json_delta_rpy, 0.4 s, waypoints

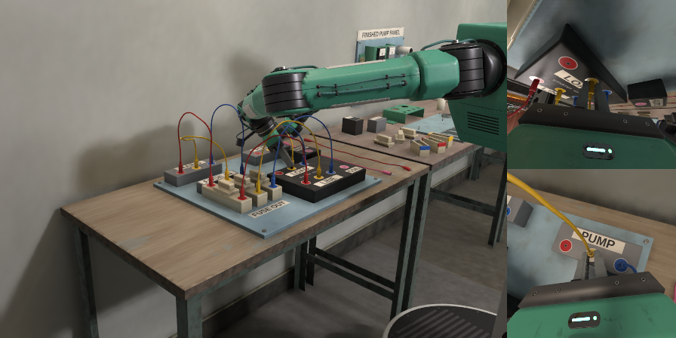R 709 278 58, 47 37 -80, 62 -78 0, 11. L 519 359 63, -32 -47 -82, 82 -57 1, 11. Base. Camera -567 1284 558, 76 -55 -34, -58 -81 2

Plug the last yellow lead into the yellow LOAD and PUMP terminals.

{"right": {"position": {"x": 0.0, "y": 0.0, "z": -10.0}, "rotation": {"roll": -0.6, "pitch": 1.4, "yaw": 0.1}, "grip": 0.00}, "left": {"position": {"x": 0.0, "y": 0.0, "z": -8.0}, "rotation": {"roll": 0.7, "pitch": -0.1, "yaw": 0.0}, "grip": 0.00}, "base": {"forward": 0.0, "left": -0.4, "turn_left": -0.1}}
